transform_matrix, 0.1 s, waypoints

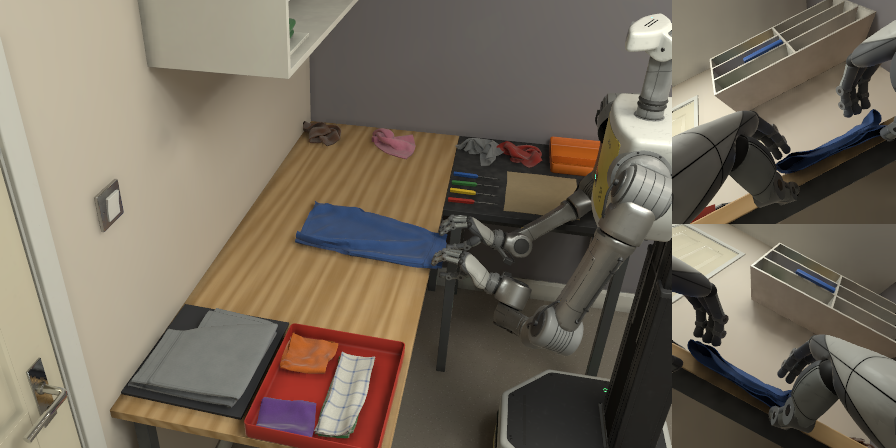R 510 -185 13, 90 18 -39, 39 0 92, 43, tips 14 20 134, 25 79 135, 7 80 136, -11 80 132. L 512 -40 7, 90 -20 -39, -39 0 -92, 42, tips 14 -21 134, 25 -80 135, 7 -80 135, -11 -80 131. Base. Camera 425 1663 1195, 20 -83 -53, -97 -24 0
right matrix: -0.167 0.394 0.904 0.510 0.983 -0.001 0.182 -0.185 0.072 0.919 -0.387 0.013; gripper: 0.043; thumb: 0.014 0.020 0.134; index: 0.025 0.079 0.135; middle: 0.007 0.080 0.136; ring: -0.011 0.080 0.132
left matrix: -0.181 -0.393 0.901 0.512 -0.980 -0.001 -0.198 -0.040 0.079 -0.919 -0.385 0.007; gripper: 0.042; thumb: 0.014 -0.021 0.134; index: 0.025 -0.080 0.135; middle: 0.007 -0.080 0.135; ring: -0.011 -0.080 0.131
base: 0.000 0.000 0.000

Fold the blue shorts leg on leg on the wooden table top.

right matrix: -0.167 0.394 0.904 0.519 0.983 0.001 0.181 -0.186 0.070 0.919 -0.388 0.011; gripper: 0.030; thumb: 0.015 0.026 0.134; index: 0.025 0.071 0.135; middle: 0.007 0.071 0.136; ring: -0.011 0.070 0.132
left matrix: -0.183 -0.387 0.904 0.520 -0.980 -0.002 -0.199 -0.040 0.079 -0.922 -0.379 0.007; gripper: 0.029; thumb: 0.015 -0.028 0.134; index: 0.025 -0.071 0.135; middle: 0.007 -0.071 0.135; ring: -0.011 -0.072 0.131
